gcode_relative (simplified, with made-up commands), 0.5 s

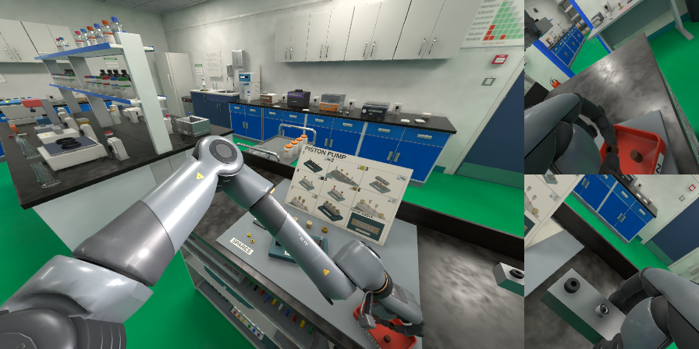R 491 -413 225, -2 -5 -100, 98 -20 -1, 35, tips 18 21 124, 26 72 125, 6 72 125, -15 72 121. L 412 -178 58, 1 -7 -100, -17 98 -7, 1, tips 18 -33 108, 25 -56 109, 6 -45 64, -14 -43 57. Base. Camera 134 35 584, 78 34 -52, 40 -92 0

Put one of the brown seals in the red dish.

T1 G91 G1 X0.0 Y0.0 Z0.0 A0.0 B0.0 C0.0 S20.2
T1 M100 (ring) 0.1 -1.0 0.1
T2 G91 G1 X-2.0 Y-2.8 Z-10.8 A-0.2 B-0.3 C-3.9 S0.0
T2 M100 (index) 1.0 -1.0 0.8
